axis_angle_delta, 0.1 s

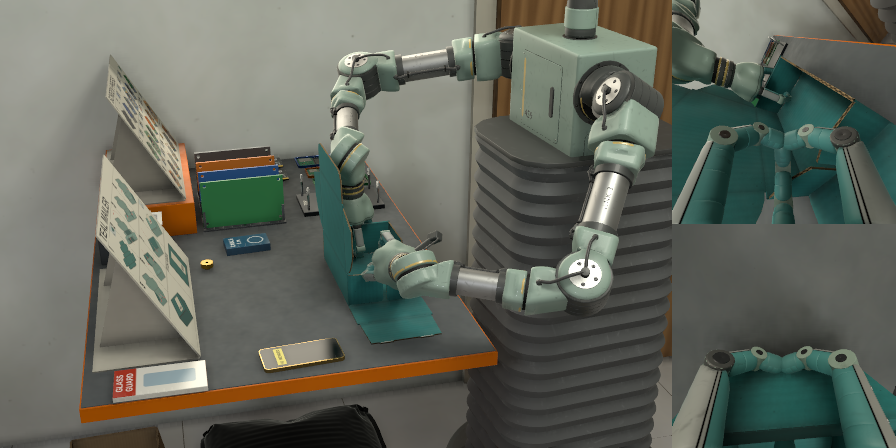R 465 -135 7, -8 -12 -99, -83 55 0, 5, tips 0 -9 129, 6 1 129, -14 10 132. L 471 72 85, -5 -95 -31, -85 20 -48, 0, tips 0 6 130, 7 -3 130, -5 -4 130. Base. Camera 994 1624 887, -24 -88 -40, -96 28 -3

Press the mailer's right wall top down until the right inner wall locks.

right position: -0.1 0.0 -0.3; rotation: -0.99 -0.13 0.08 5.8; gripper: 0.5; thumb: 0.0 1.5 -1.1; index: -1.7 -0.8 -1.7; middle: 2.5 -1.6 -2.3
left position: 0.1 0.0 -0.9; rotation: -0.55 0.82 -0.16 0.5; gripper: 1.4; thumb: 0.0 -1.6 -1.3; index: -2.2 1.2 -2.2; middle: 2.0 1.3 -2.2
base: 0.0 0.0 0.0
